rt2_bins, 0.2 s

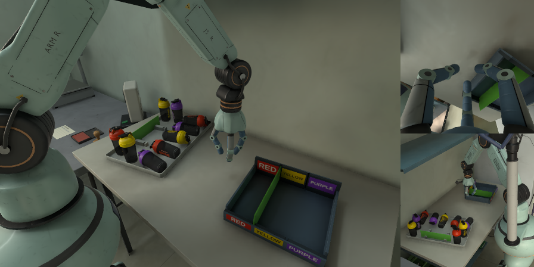R 428 -189 109, -4 1 -100, 16 -99 -1, 35, tips 0 -25 146, 22 12 146, -22 13 146. Base. Camera -32 -512 516, 62 59 -51, 67 -74 -5

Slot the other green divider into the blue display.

0 129 170 128 127 128 129 193 128 128 128 128 128 128 128 128 128 128 128 128
